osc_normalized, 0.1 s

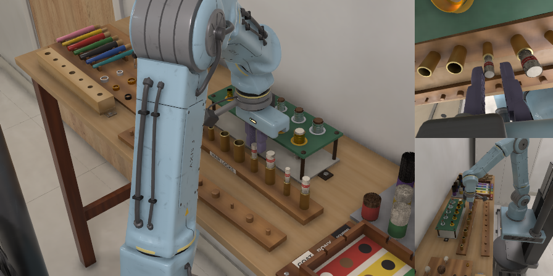R 411 186 86, 0 0 -100, -1 -100 0, 18. Base. Camera -193 -477 765, 48 64 -60, 78 -63 -5

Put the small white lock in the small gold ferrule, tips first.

[0.000, 0.000, 0.000, 0.000, 0.000, 0.000, 0.74, 0.000, 0.000, 0.000]
